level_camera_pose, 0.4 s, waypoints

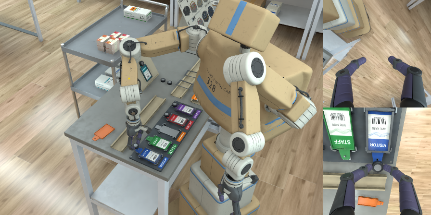R -125 1151 1044, 1 100 0, -48 1 -88, 24, tips 0 -19 146, 0 22 147. L 213 978 607, 0 100 0, 32 0 -95, 53, tips 0 35 146, 0 -35 147. Base. Camera 1204, 0 66 75, 100 0 0
R469788511501600500452501412024t500500500i500500500 L553745402500600500532500405053t500500500i500500500 B500500500

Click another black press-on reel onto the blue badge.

R465793513500600500452500412010t500511496i500484495 Li500499500
